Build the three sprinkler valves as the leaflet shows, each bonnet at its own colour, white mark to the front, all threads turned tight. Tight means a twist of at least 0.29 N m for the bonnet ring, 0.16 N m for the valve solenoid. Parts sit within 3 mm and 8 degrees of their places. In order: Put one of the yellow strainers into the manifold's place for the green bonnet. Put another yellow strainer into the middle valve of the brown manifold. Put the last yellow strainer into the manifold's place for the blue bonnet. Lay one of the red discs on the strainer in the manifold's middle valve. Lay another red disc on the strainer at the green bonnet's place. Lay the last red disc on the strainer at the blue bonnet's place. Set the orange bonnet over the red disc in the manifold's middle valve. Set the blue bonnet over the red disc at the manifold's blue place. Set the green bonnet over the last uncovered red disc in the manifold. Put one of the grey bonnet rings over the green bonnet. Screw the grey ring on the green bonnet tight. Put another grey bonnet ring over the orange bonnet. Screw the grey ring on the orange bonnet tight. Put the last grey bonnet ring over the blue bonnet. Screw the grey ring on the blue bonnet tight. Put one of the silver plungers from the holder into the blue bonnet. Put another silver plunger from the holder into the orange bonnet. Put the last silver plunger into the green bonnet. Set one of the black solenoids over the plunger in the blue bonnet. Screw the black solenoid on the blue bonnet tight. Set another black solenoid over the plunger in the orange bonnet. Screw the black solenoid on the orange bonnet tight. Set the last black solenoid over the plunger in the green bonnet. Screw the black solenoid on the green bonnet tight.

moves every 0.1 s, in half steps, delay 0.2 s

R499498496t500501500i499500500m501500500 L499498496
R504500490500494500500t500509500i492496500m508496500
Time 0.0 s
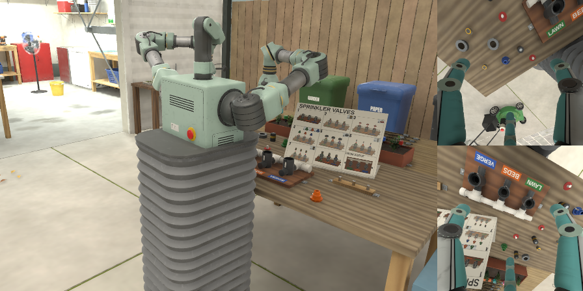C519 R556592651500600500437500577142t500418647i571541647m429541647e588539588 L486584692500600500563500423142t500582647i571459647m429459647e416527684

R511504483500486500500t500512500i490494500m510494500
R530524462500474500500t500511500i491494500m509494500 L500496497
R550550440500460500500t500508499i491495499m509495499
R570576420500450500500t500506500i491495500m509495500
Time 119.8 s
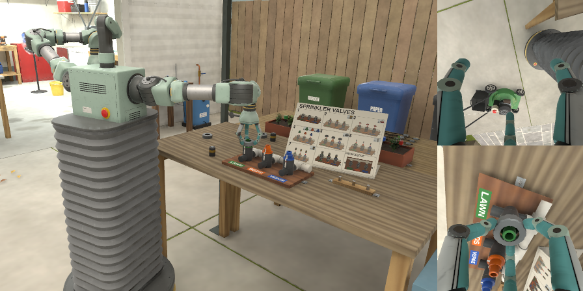C519 R537635658500600500582500557051t500466646i528517646m471517646e522565590 L335584751500600500588500453142t500582647i571459647m429459647e274527717

R499510499
R499512499
R499510499
hold
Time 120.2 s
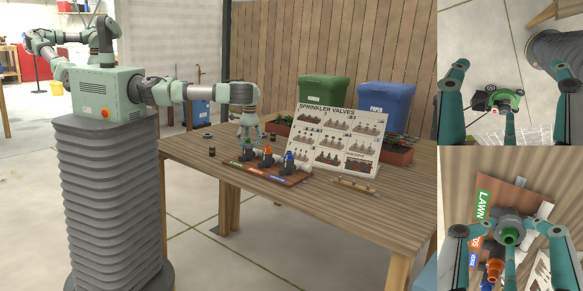C519 R537637658500600500582500557051t500466646i528517646m471517646e522566590 L335584751500600500588500453142t500582647i571459647m429459647e274527717

R499498499
hold
hold
hold
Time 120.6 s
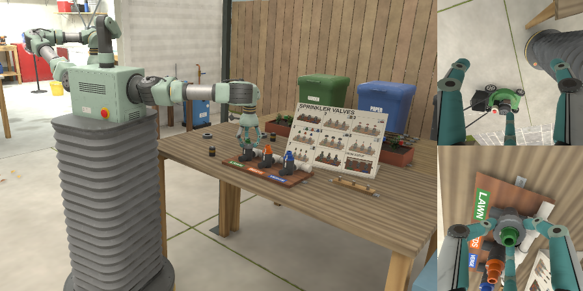C519 R537637658500600500582500557051t500466646i528517645m470517646e522566590 L335584751500600500588500453142t500582647i571459647m429459647e274527717

hold
hold
R497498497500546500500
R497498497500594500500
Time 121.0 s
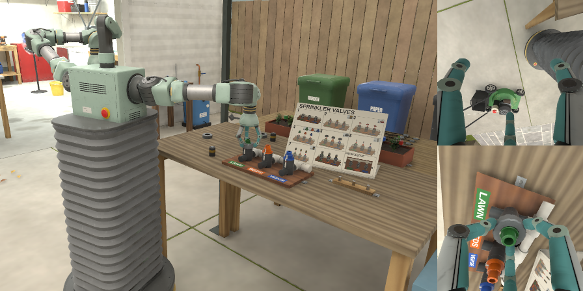C519 R537637658500600500582500557051t500466646i528517645m470517646e522566590 L335584751500600500588500453142t500582647i571459647m429459647e274527717

R497500497500632500500
R497498497500644500500
R496498499500646500500
R496500499500646500500
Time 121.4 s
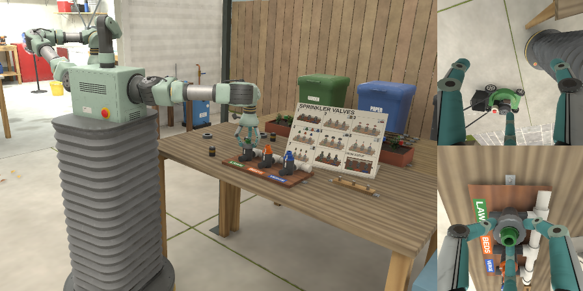C519 R537637658500600500600500510051t500466646i528517645m471517646e522566590 L336584751500600500588500453142t500582647i571459647m429459647e274527717

R497500500500646500500
R497498500500646500500
R497498500500648500500e500498506
R497498500500648500500
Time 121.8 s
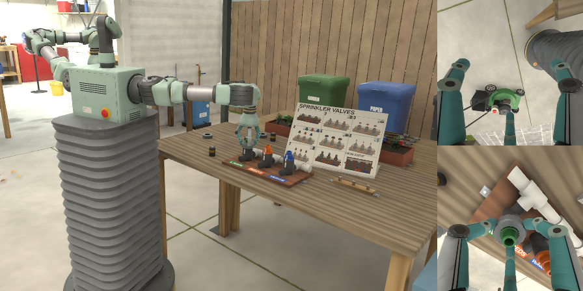C519 R537638658500600500574500432051t500466646i528517645m471517646e522567590 L336584751500600500588500453142t500582647i571459647m429459647e274527717

R497498500500648500500
R496500501500646500500
R496500501500646500500
R496498501500646500500
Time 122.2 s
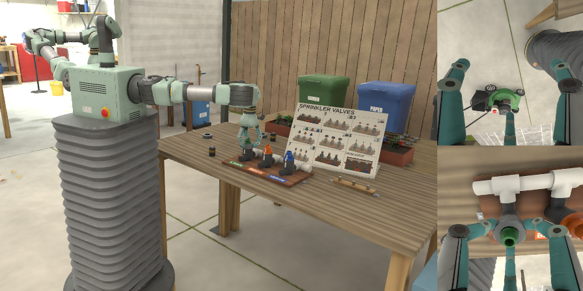C519 R537638658500600500498500400051t500466646i528517645m471517646e522567590 L336584751500600500588500453142t500582647i571459647m429459647e274527717

R497498500500646500500
R499500501500646500500
R499500501500646500500e503496506 Le503498500
R499498501500648500500
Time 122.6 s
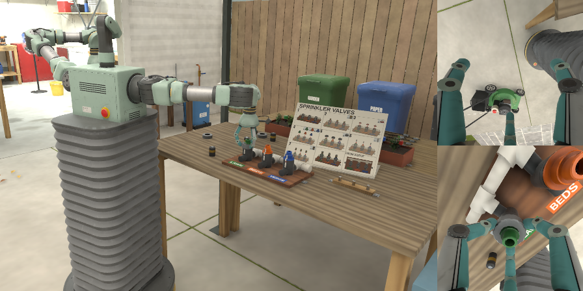C519 R537638657500600500424500435051t500466646i528517645m471518646e522568590 L336584751500600500588500453142t500582647i571459647m429459647e274527717

R499498501500648500500
R499500501500638500500t500518494i479487491m521485491
R499498501500594500500t500506499i492496498m508495498
R499498501500536500500t500499500i500501500m499500500
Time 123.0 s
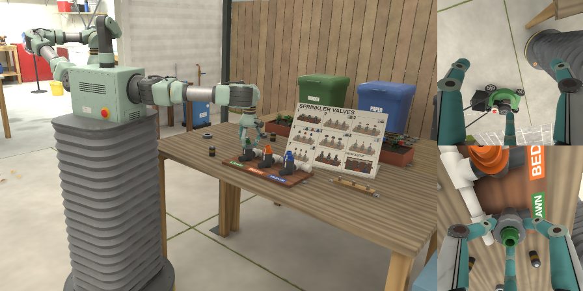C519 R537638658500600500401500514051t500466646i528516645m471517646e522568590 L335584751500600500588500453142t500582647i571459647m429459647e274527717

R500498500500462500500t500498500i501501500m498501500
R500500500500404500500t500497500i502502500m497502500
R500498500500368500500i502501500m497502500
R499498499503354500500t500498500
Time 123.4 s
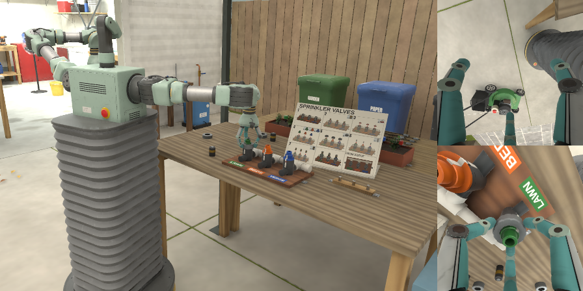C519 R537638658500600500405500530056t500463646i530518646m469518646e522568590 L335584751500600500588500453142t500582647i571459647m429459647e274527717

R499496499503352500500t500499500i501500500
R497496497501350499500i501500500e500492503 Le503500503
R499496499500350500500
R499496499500352500500
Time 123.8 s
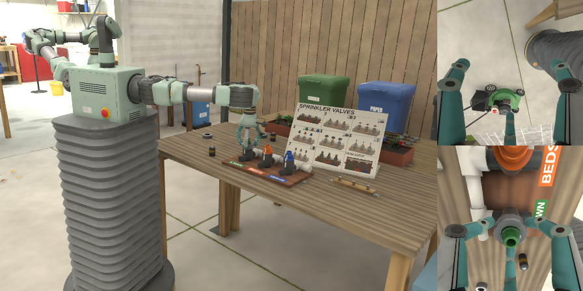C519 R537638658500600501413500450061t500461646i532519646m467520646e522568590 L335584751500600500588500453142t500582647i571459647m429459647e274527717

R500498497500352500500i501500500m499500500
R499498499501352499500
R497498497501350499500t500499500i502501500
R497498497501350499500
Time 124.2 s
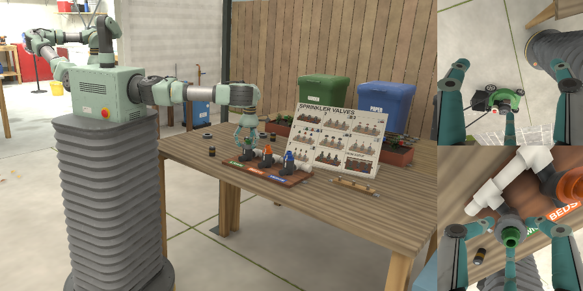C519 R537638658500600500481500402061t500461646i533519646m466520646e522567590 L335584751500600500588500453142t500582647i571459647m429459647e274527717

R500496497500350500500m499500500
R500496497500352500500
R499496499500352500500e500492506
R499498499500352500500
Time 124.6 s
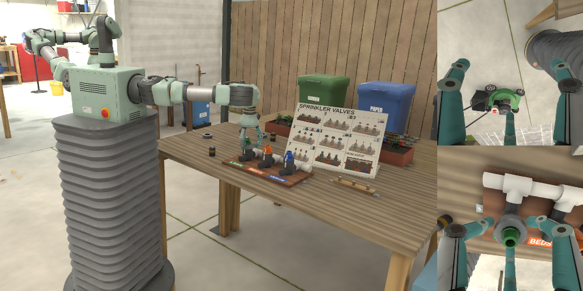C519 R537638658500600500562500422063t500460646i534520646m466520646e522567590 L335584751500600500588500453142t500582647i571459647m429459647e274527717

R499498499501350499500
R499498499501354499500
R497498497500370500500
R499496499500394500500t500503500i497498500m503498500
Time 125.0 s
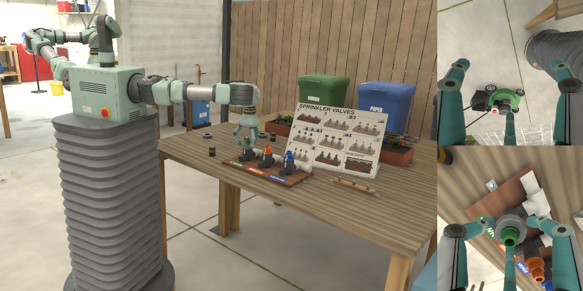C519 R537638658500600500600500496064t500460646i535520646m465520646e522567590 L335584751500600500588500453142t500582647i571459647m429459647e274527717

R499498499500428500500t500507501i494497501m506497501
R499498499500456500500t500506499i492496499m508496499
Rt500502500i499499500m502499500
Rt500504499i496497499m505498499
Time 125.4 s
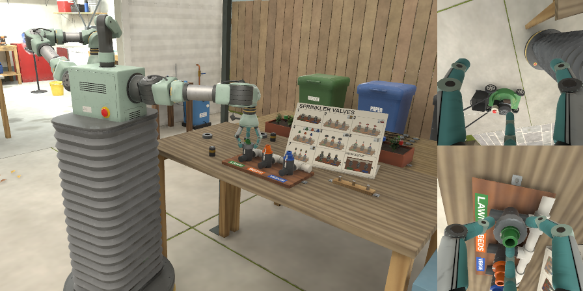C519 R537638658500600500586500552056t500464647i531518646m469518647e522567590 L335584751500600500588500453142t500582647i571459647m429459647e274527717

Rt500514497i485490495m516491495
Rt500523492i473483488m527485488
Rt500525490i470481485m530483485
hold
R499496499500524500500
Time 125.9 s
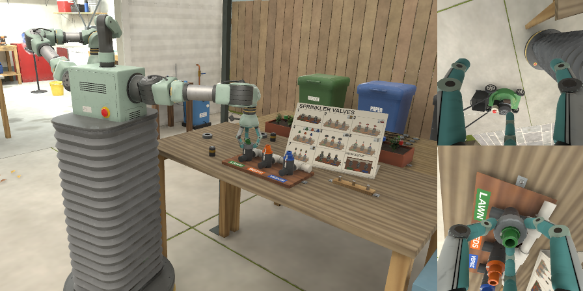C519 R537638658500600500583500556051t500467646i529518646m471517646e522567590 L336584751500600500588500453142t500582647i571459647m429459647e274527717

R499496499500568500500t500523491
R499496499500610500500
R497496500500632500500
R497496500500640500500
R499496499500642500500
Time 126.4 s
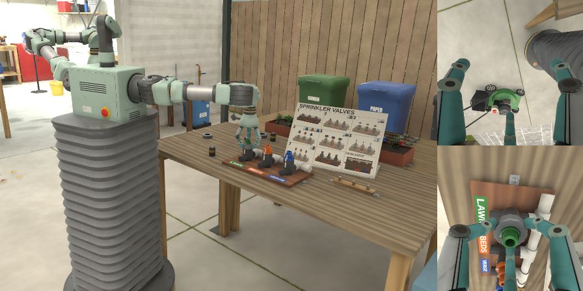C519 R537638657500600500598500520051t500467646i530517646m472517646e522567590 L336584751500600500588500453142t500582647i571459647m429459647e274527717

R499496499500642500500
R499496499500642500500
R499496499500642500500
R499498499500642500500
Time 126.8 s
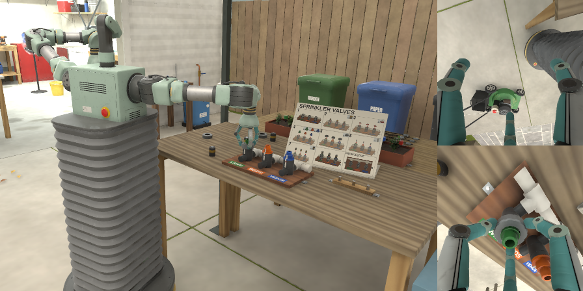C519 R537638658500600500582500443051t500467646i530517646m472517646e521568589 L335584751500600500588500453142t500582647i571459647m429459647e274527717

R499496499500642500500e503498506
R499498499500642500500
R499496499500644500500
R500498497500644500500
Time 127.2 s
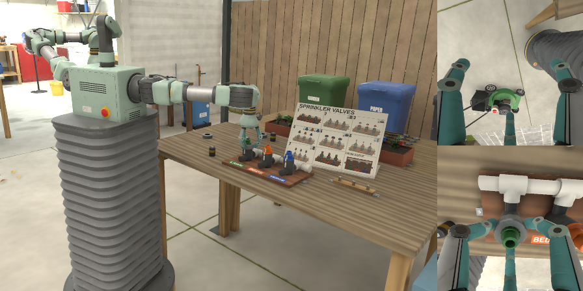C519 R537639658500600500514500401051t500467646i530517646m472517646e521568589 L335584751500600500588500453142t500582647i571459647m429459647e274527717

R500496497499642501500
R500498497499642501500
R499496499500642500500
R497496497500642500500
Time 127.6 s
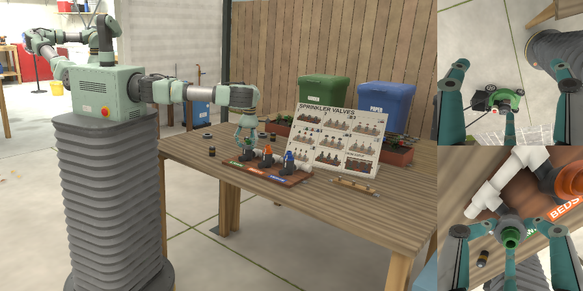C519 R537639658500600500437500422051t500467646i529517646m471517646e522569590 L335584751500600500588500453142t500582647i571459647m429459647e274527717

R497496497500642500500
R497498497501642501500e501496504 Le504498501
R497496497500616500500t500512496i485490494m515491494
R497496497500566500500t500499500i500500501m501500500
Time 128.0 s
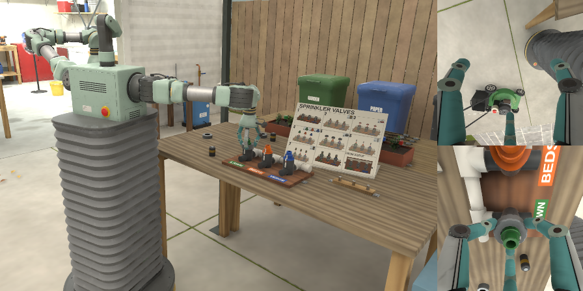C519 R537639658500600500400500492051t500467646i529518646m471517646e522569590 L336584751500600500588500453142t500582647i571459647m429459647e274527717

R497496497500498500500t500499500i501501500m499501500
R497496497500430500500t500498500i502501500m498501500
R497498497500384500500t500497500i503502500m498502500
R499498499500360500500t500496500i504502500m497503500
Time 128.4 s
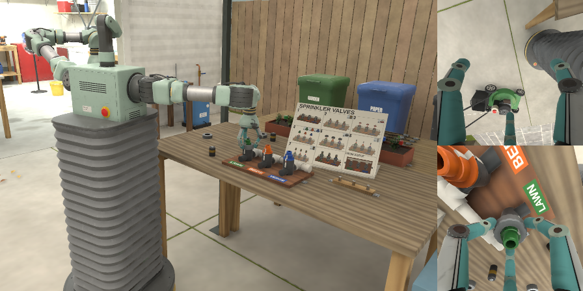C519 R537639658500600500403500525055t500464646i531519647m469517647e522568589 L335584751500600500588500453142t500582647i571459647m429459647e274527717

R499498499500352500500t500496500i503501500m497503500
R500496500500350500500m497501500
R499496499501350499500t500499500i501500500
R499498499501350499500
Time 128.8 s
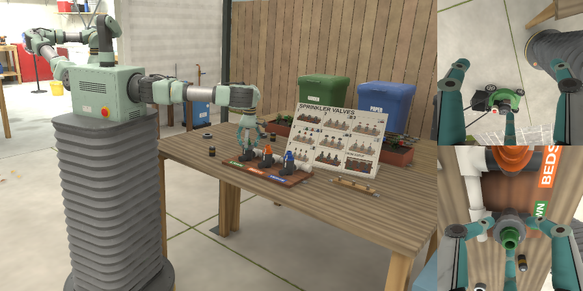C519 R537639657500600500414500449063t500460646i534520647m466520647e522568590 L335584751500600500588500453142t500582647i571459647m429459647e274527717

R499498499501350499500
R499498499500352500500e503492506 Le504498501
R499496499500352500500
R497496500500352500500
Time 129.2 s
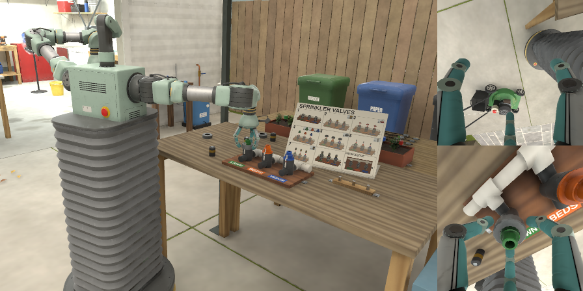C519 R537639658500600500483500402064t500460646i535520647m465520647e521568589 L335584751500600500588500453142t500582647i571459647m429459647e274527717

R497496500500350500500
R496498499500350500500
R499498499500350500500
R499498499500352500500
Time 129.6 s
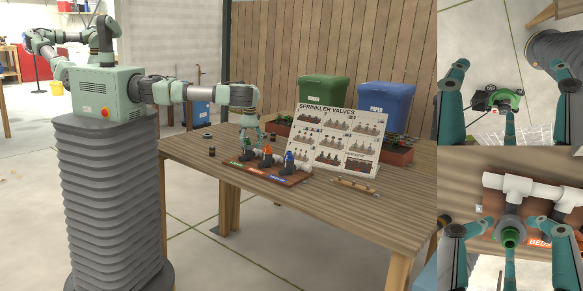C519 R537639658500600500563500422064t500460646i535520647m465520647e522568590 L335584751500600500588500453142t500582647i571459647m429459647e274526717

R499498499500352500500
R499496499500352500500
R499496499500360500500
R499496499500380500500e501492504 Le503500503
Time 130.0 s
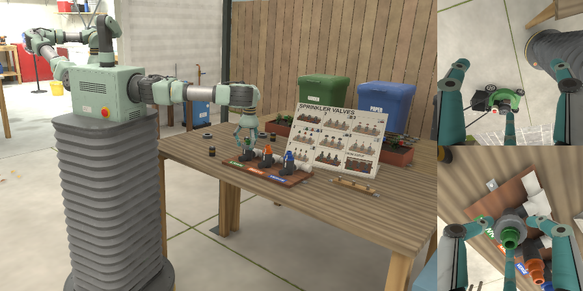C519 R537639658500600500600500497064t500460646i535520647m465520647e522568590 L335584751500600500588500453142t500582647i571459647m429459647e274526717

R499498499500410500500t500508500i493496500m507496500
R499498499500442500500t500503500i496498500m504498500
R499498499500470500500t500510497i487492496m514492496
Rt500505500i500499500m500501500
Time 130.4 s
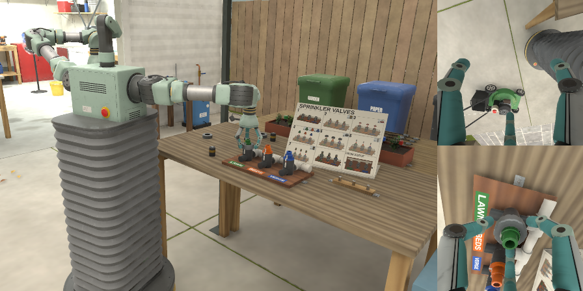C519 R537639658500600500581500559058t500463646i532519647m467518647e522567590 L335584751500600500588500453142t500582647i571459647m429459647e274527717

R499496499500496500500t500501500i498498500m502500500
Rt500509498i487492496m514493496
Rt500518493i475485489m526486489
Rt500523491i470482485m531483485
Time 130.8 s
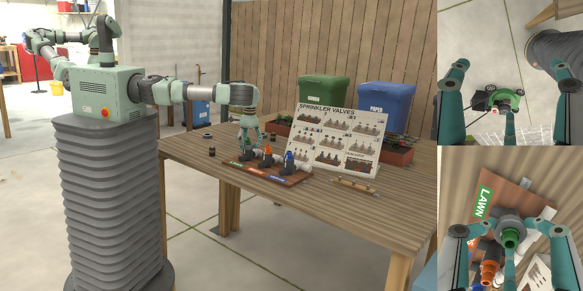C519 R537639658500600500575500566055t500465646i531518647m468517647e522567590 L335584751500600500588500453142t500582647i571459647m429459647e274527717

R499496499501508499500
R499496499501542499500
R499496499500584500500
R497496500500616500500
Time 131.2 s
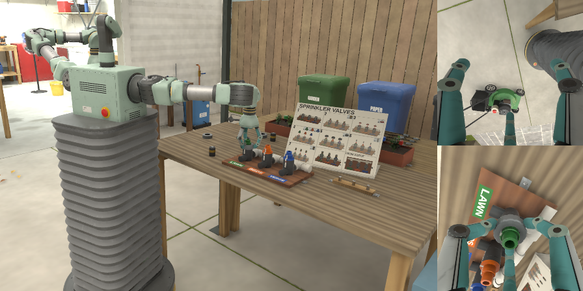C519 R537639658500600500579500562051t500467646i530516646m471516646e522567590 L336584751500600500588500453142t500582647i571459647m429459647e274527717

R497496500500630500500i470485486
R497496500500632500500
R499496499500634500500
R499496499500634500500
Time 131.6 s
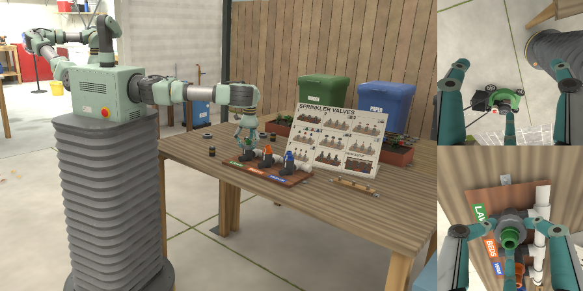C519 R537639658500600500600500497051t500467646i529517646m471516646e522568590 L336584751500600500588500453142t500582647i571459647m429459647e274527717

R499496499500634500500
R499496499500634500500e500498503
R499496499500634500500
R499496499500634500500
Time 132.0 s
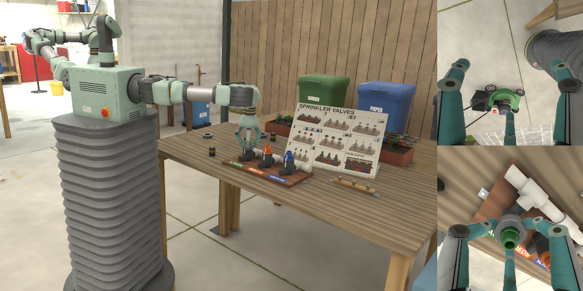C519 R537639658500600500570500428051t500467646i529517646m471516646e522568590 L335584751500600500588500453142t500582647i571459647m429459647e274527717

R499498499500634500500
R499496499500634500500
R499496499500634500500
R499496499500634500500i469485486
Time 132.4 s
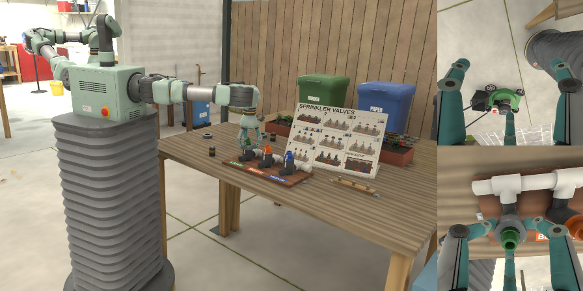C519 R537639658500600500500500400051t500467646i529517646m471516646e522568590 L335584751500600500588500453142t500582647i571459647m429459647e274526717

R497496497500634500500
R497496497500634500500
R497496497500634500500e503496506 Le504498501
R499496499499634501500
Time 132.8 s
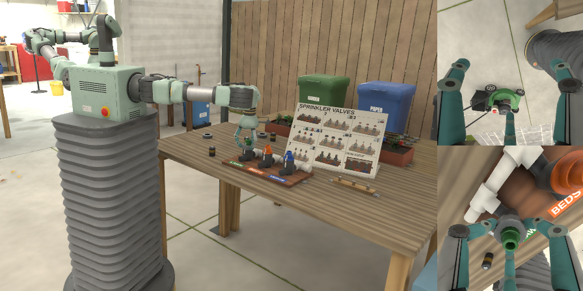C519 R537639658500600501430501428051t500467646i529517646m470516646e521569589 L336584751500600500588500453142t500582647i571459647m429459647e274526717

R499496499499634501500
R499496499500634500500
R496496499500630500500
R496496499500612500500
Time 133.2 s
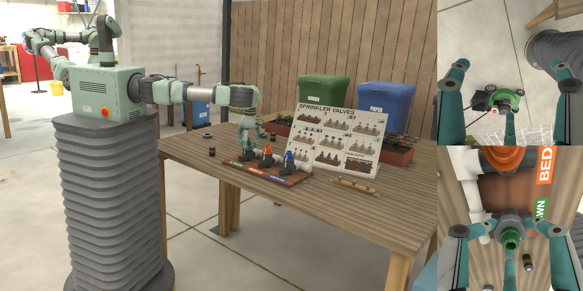C519 R537639658500600500400500497051t500467646i529517646m470516646e522569590 L336584751500600500588500453142t500582647i571459647m429459647e274526717

R497496497500592500500
R499496499500572500500
R499496499500560500500
R497496500500552500500
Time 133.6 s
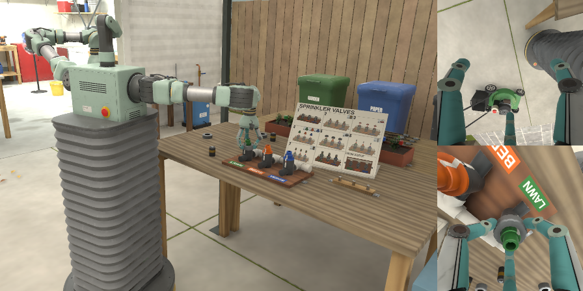C519 R537640658500600500415500553051t500467646i529517646m470516646e522569590 L336584751500600500588500453142t500582647i571459647m429459647e274526717

R496496499500548500500
R496496499500544500500i468487485m529484486
R497496497500542500500
R496496499500534500500
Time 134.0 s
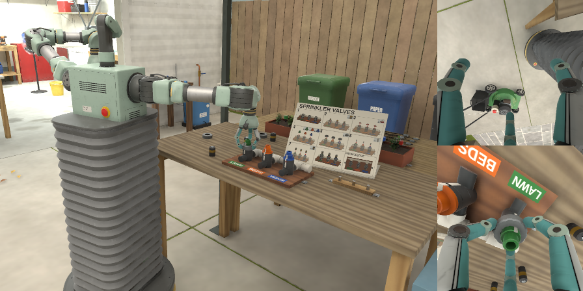C519 R537640658500600500433500575051t500467646i530516646m472517646e522569590 L336584751500600500588500453142t500582647i571459647m429459647e274526717

R496496499500524500500
R496496499500518500500
R496496499500514500500i467489485m527482486
R496496499500514500500
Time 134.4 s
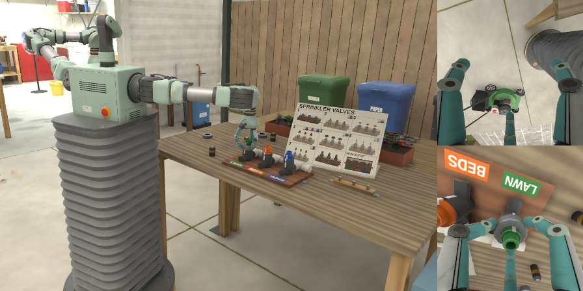C519 R537640658500600500446500584051t500467646i531516646m472518646e522569590 L336584751500600500588500453142t500582647i571459647m429459647e274526717

R497496500500500500500
Ri466490485m526481486
hold
hold
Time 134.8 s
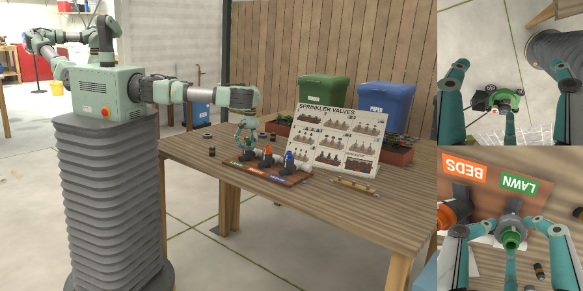C519 R537640658500600500447500585051t500467646i531516646m472517646e522569590 L336584751500600500588500453142t500582647i571459647m429459647e274526717

hold
Rt500521493i467489485m525482487
Rt500510497i484494495m513491495
Rt500499500i500500501m500500501
Rt500498500i501501500m499501500
Rt500498500i502502500m498501500
R497498497t500497500i502503500m497502500
Rt500495500i504504500m495503500
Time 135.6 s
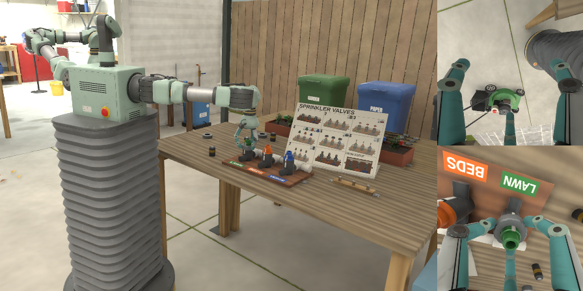C519 R537639658500600500447500585055t500464646i533516647m470518647e522569590 L336584751500600500588500453142t500582647i571459647m429459647e274526717

Rt500495500m495502500
Ri502502500
Rt500499501
Rt500499501i501501500m498501500
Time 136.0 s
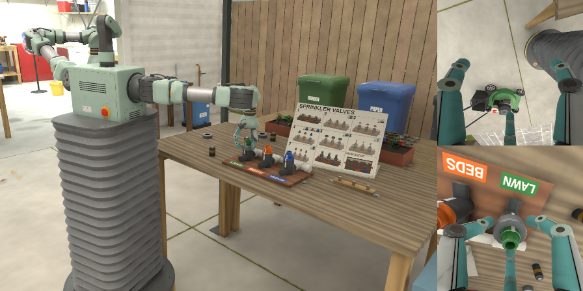C519 R537640658500600500447500585065t500459646i536520647m466520647e522569590 L335584751500600500588500453142t500582647i571459647m429459647e274526717

R499484499t500496501i504503500m496502500
R499464499t500496500
R497434503501490499500
R494408506501476499500m498501500
R483410528500456500500
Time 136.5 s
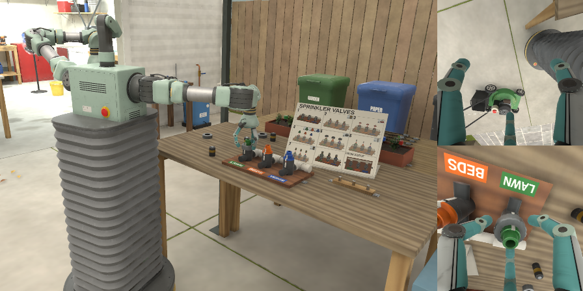C519 R537637658500600500447500585073t500455647i539522647m462522646e521569589 L336584751500600500588500453142t500582647i571459647m429459647e274526717

R466432562500440500500
R447468600499428501500
R434498627499422499500
R427518640499420499500e519490639 Le503500503
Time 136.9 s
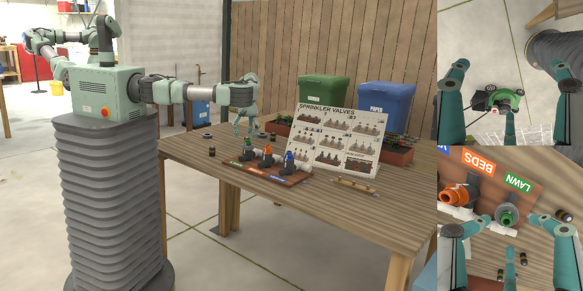C519 R534624664500600500428500569075t500454647i540523647m460523646e523566596 L335584751500600500588500453142t500582647i571459647m429459647e274526717

R424526642500418500500
R424528642501418501500
R426530641501418501500
R426532641501420501500
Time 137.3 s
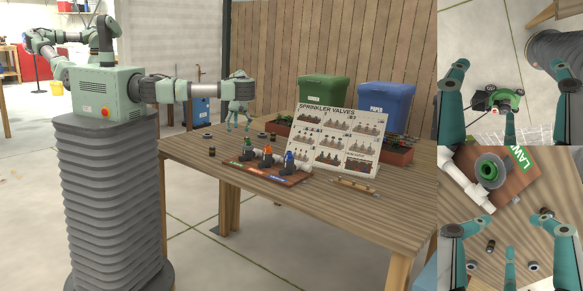C519 R522626687500600499404501529075t500454647i540523647m460523646e525565620 L336584752500600500588500453142t500582647i571459647m429459647e274527717

R426532641501420499500
R424532642501420499500
R424530642501420499500
R426530641501420501500
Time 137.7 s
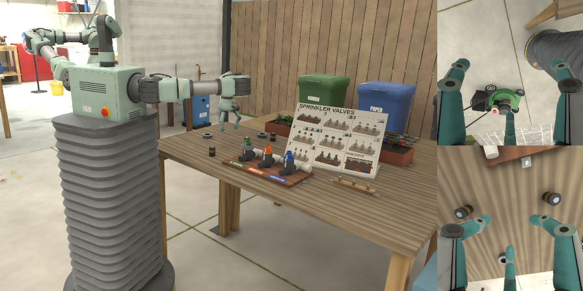C519 R510632711500600499402500482075t500454647i540523647m460523646e521566645 L335584751500600500588500453142t500582647i571459647m429459647e274527717

R426532641501420501500
R428536638503420500500
R431542632503420500500
R443550610503420500500
